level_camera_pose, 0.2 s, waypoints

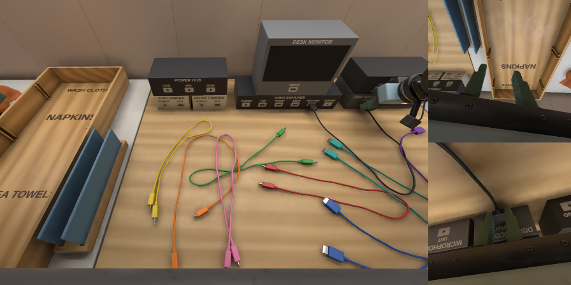R 494 397 443, 0 86 51, -100 0 1, 19. L -391 195 250, 7 97 25, -97 0 26, 45. Base. Head 0 53. Camera 429, 0 80 60, 100 0 0
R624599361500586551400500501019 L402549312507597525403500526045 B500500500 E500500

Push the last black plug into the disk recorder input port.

R624599360500586551400500500037 L402548313507596526404499527045 E500499
